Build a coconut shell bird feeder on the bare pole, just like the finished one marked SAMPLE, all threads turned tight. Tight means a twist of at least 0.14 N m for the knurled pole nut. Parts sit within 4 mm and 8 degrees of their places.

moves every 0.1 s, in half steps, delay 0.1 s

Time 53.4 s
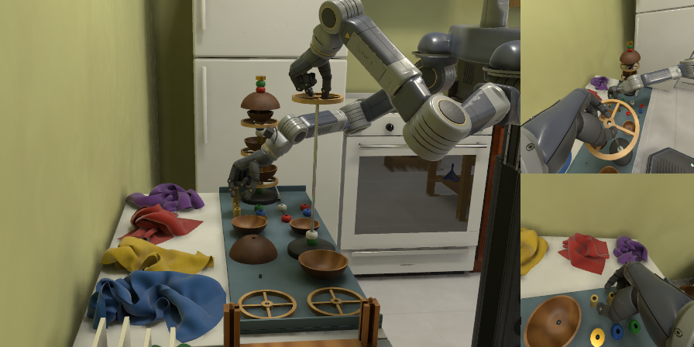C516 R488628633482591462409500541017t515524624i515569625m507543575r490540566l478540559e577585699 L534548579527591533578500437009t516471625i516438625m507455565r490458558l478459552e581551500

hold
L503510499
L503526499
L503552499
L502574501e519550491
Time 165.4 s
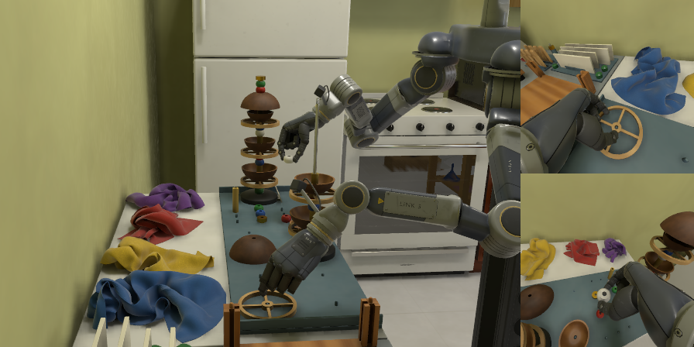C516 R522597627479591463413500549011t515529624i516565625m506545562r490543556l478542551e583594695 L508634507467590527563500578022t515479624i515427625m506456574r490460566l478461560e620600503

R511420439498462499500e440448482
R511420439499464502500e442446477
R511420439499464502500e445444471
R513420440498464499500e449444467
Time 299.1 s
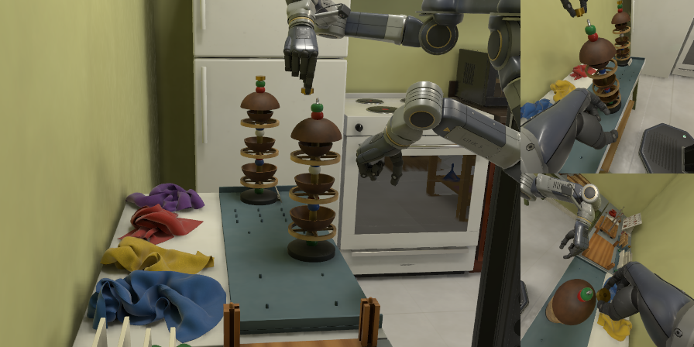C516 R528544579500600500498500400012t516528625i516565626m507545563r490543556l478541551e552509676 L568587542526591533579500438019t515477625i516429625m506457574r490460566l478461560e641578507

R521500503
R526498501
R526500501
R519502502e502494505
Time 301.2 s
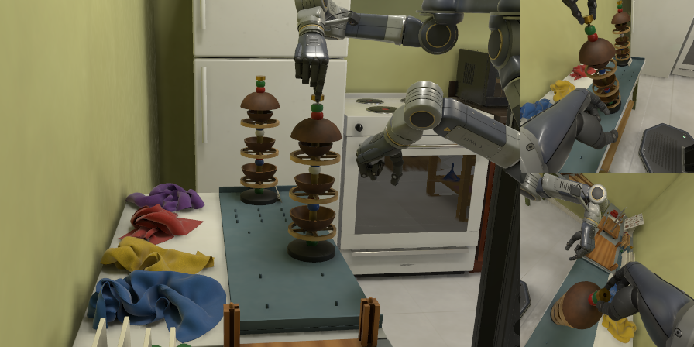C516 R534548579500600500498500400012t517528625i515565626m507545563r490543556l478541551e553511679 L568587542526591533579500438019t515477625i516429625m506457574r490460566l478461560e642577507

R502502501500570500500e514440517
R503500503499584502500
R503500503499586502500
R502502501500588500500e502454466
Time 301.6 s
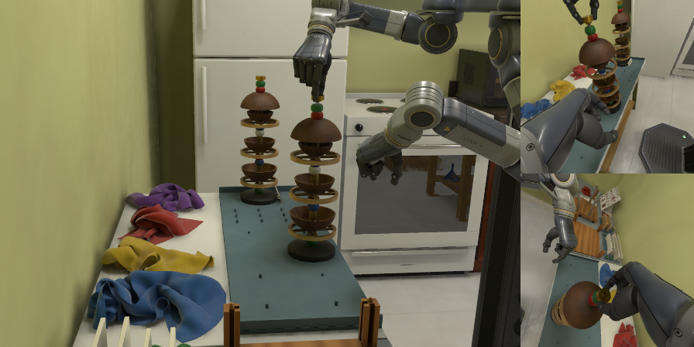C516 R534548579500600500457500410012t515528624i516565626m507545563r490543556l478541551e555500681 L568587542526591533579500438019t515477625i516429625m506457574r490460566l478461560e642577507

R502502501500592500500e489484445
R502500501500594500500
R502500501500594500500e494470414
R502500501500594500500e499470408
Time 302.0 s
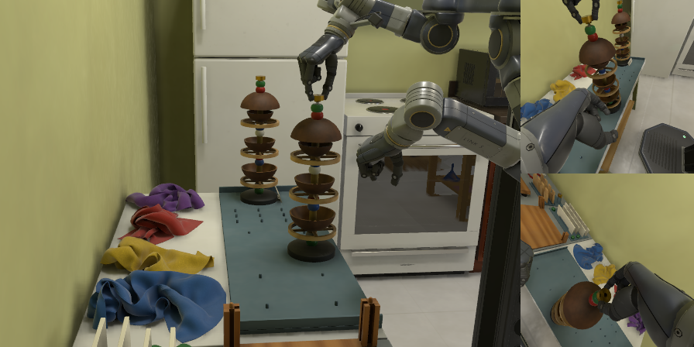C516 R535549579500600500410500456012t514528624i516565626m507545563r490543556l478541551e555492670 L568587542526591533579500438019t515477625i516429625m506457574r490460566l478461560e642577507

R504500502500594500500
R504502502500594500500e503496403
R502502501501592498500t504517495i502485495
R504500502501564498500t502508498i501493498
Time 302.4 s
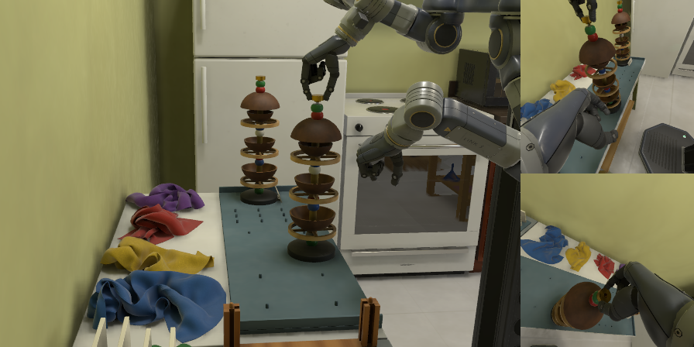C516 R535549579499600499403499524012t514528624i516565626m507545563r490543556l478541551e555488651 L568587542526591533579500438019t515477625i516429625m506457574r490460566l478461560e642577507

Rt501500500i500501500
R503502503501500498500t501498500i500502500
R503502503501490498500t501497500i500502500
R503500503500460500500t501496500i500503500e500488535
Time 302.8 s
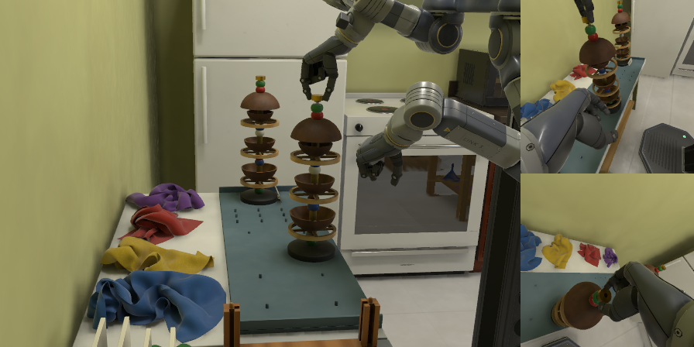C516 R535549579500600500413500549015t513527624i515567626m507545563r490543556l478541551e555489644 L568587542526591533579500438019t515477625i516429625m506457574r490460566l478461560e642577507

R504500502500422500500t501495500i500505500m500499504r500498502l500499502e491504575
R503500503501400498500t501497500i500503500m500500506r500499504l500499503
R502500505501394498500m500500506r500497505l500499503
R502498505498394499500m499500506r500499506l501497503
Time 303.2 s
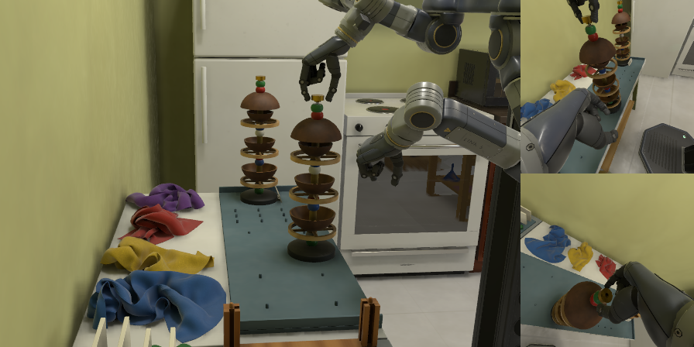C516 R535549579500600501400500501021t515522624i515571626m507544566r490541558l478541553e554491657 L568587542526591534579500438019t515477625i516429625m506457574r490460566l478461560e642577507

R501498503498398499500m499499505l501499505e502548595
R502498501498402499500r500501503
R503498499498406499500m500500502r500500502
R500498500498410499500r500500502e499560532
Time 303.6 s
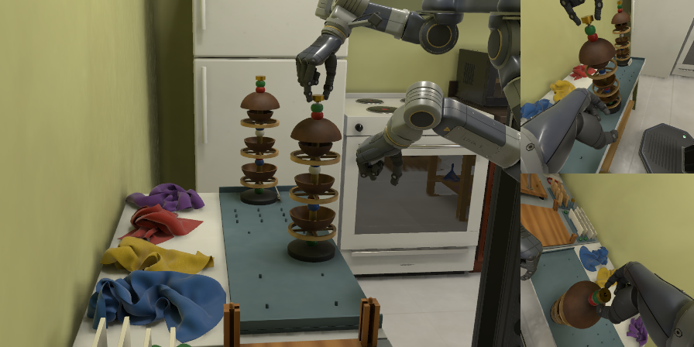C516 R535549579500600501427501432021t515522624i516572626m506543573r490540564l479539558e554500676 L568587542526591533579500438019t515477625i516429625m506457574r490460566l478461560e642577507

R500500500498412499500l500500501
R500498500498412499500m500500501
R502500501500406500500e484580456
R502500501500400500500
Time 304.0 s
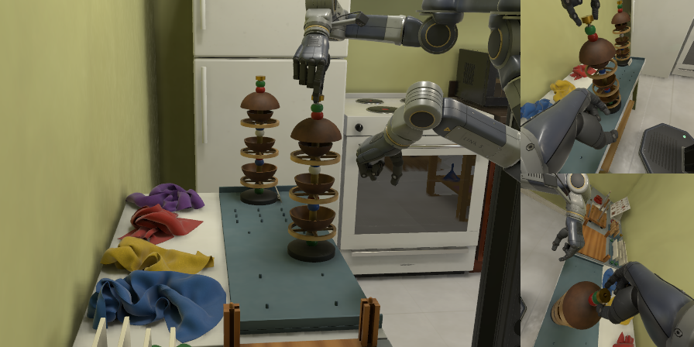C516 R534549579500600500485500401021t515522624i516572626m506544574r490540566l479539560e553513679 L568587542526591533579500438019t515477625i516429625m506457574r490460566l478461560e642577507

R504502500500426500500
R504498500499464502500
R503498503
R502498505500498500500
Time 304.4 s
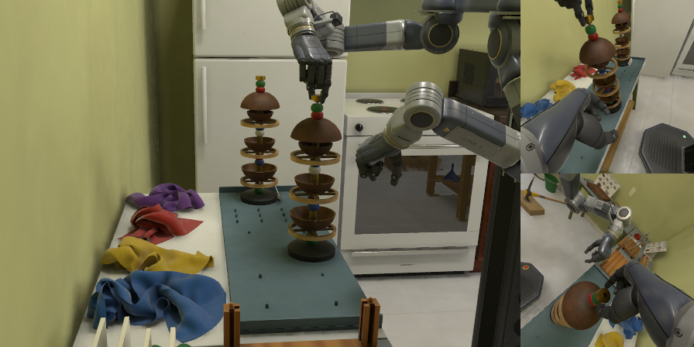C516 R534549579500600500536500407021t515522624i516572626m506544574r490540566l479539560e550522669 L568587542526591533579500438019t515477625i516429625m506457574r490460566l478461560e642577507

hold
hold
R503500503500494500500t500503500i499496500
R507498505500490500500t500505500i499494500
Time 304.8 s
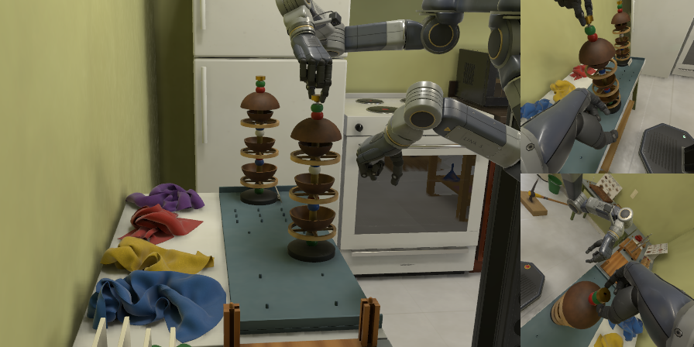C516 R534549579500600500537500407021t515522624i516572626m506544574r490540566l479539560e550522669 L568587542526591533579500438019t515477625i516429625m506457574r490460566l478461560e642577507

Rt500505500i499494500
Rt500504500i500493500
R503500503500504500500t500504500i500497499
R503500503500514500500t500504499i501493498e501494512
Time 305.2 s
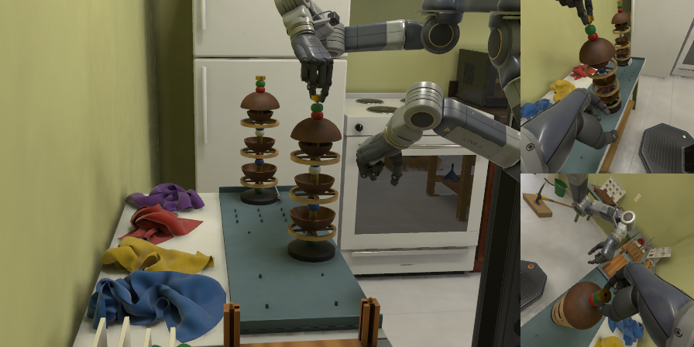C516 R535549579500600500541500409014t515526624i515567626m506544574r490540566l479539560e550522668 L568587542526591533579500438019t515477625i516429625m506457574r490460566l478461560e642577507

R500500504502548501500t501510497i502488496m500500497r500500497l500500498
R503498503501584503500t502516495i503482494l501500497e513480556
R502498505499596502500t503517495i503482494m500500497r500500497e514466557
R502498505497594501500m500500497r500500497l501501497
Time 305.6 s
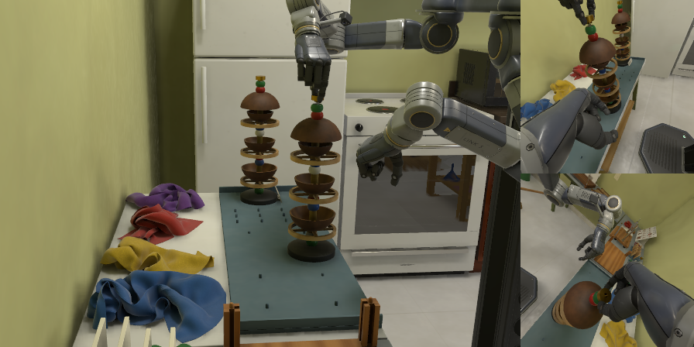C516 R535549579500600501508501400012t514527624i515565625m506544572r490540564l479539558e552519675 L568587542526591534579500438019t515477625i516429625m506457574r490460566l478461560e642577507

R503498503497592501500m500500497r500500497
R504498502500592500500t503515496m500500497r500500497l500500498
R505498502500594500500m500500497r500500497l500500498
R505498502499598502500
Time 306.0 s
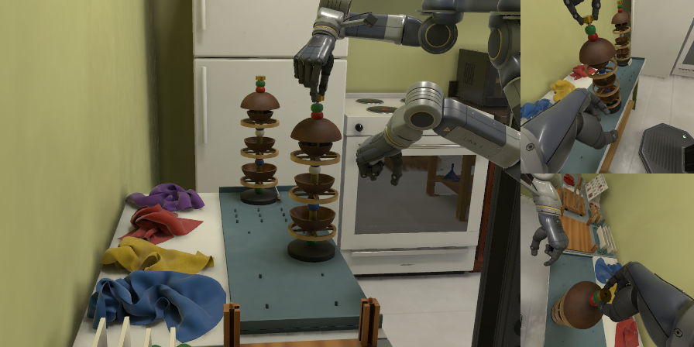C516 R535549579500600501443501418012t514528624i516565625m506544569r490540561l479540555e553509679 L568587542526591533579500438019t515477625i516429625m506457574r490460566l478461560e642577507

R504498502499602502500m500500497r500501497l500501498
R504498502500604500500e493462403
R504498502502606501500m500500497l500501498
R504498502502606501500m500501498r499501499e503484390
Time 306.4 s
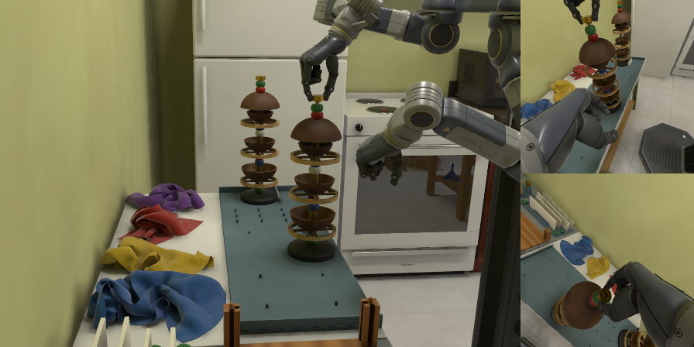C516 R535549579501600499402500479012t514528624i516565625m506544565r491541557l479541553e552499664 L568587542526591533579500438019t515477625i516429625m506457574r490460566l478461560e642577507

R506498501502590501500t502510498i501489497m500500499e509482410
R506498501502548501500t500502500i500498500m500500501r500500501l500500501
R504498502500510500500t500499500i500501500r501499501
R505498504500492500500t501497500i501502500
